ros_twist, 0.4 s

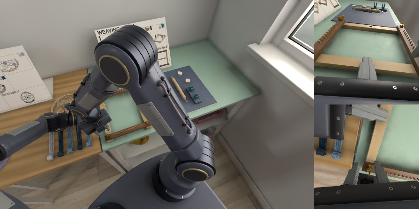R 403 6 65, 0 0 -100, 9 -100 0, 34. L 509 -23 31, -16 -90 -41, -98 18 0, 0. Base. Head -35 56. Camera 29 -41 703, 46 -32 -83, -57 -82 0

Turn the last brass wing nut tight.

right_twist: {linear: {x: -0.046, y: -0.013, z: -0.003}, angular: {x: 0.00, y: 0.00, z: 0.00}}
right_gripper: {position: 0.034}
left_twist: {linear: {x: 0.000, y: 0.000, z: 0.000}, angular: {x: 0.00, y: 0.00, z: 0.00}}
left_gripper: {position: 0.000}
cmd_vel: {linear: {x: 0.000, y: 0.000}, angular: {z: 0.000}}
head: {pan: 0.00, tilt: 0.00}
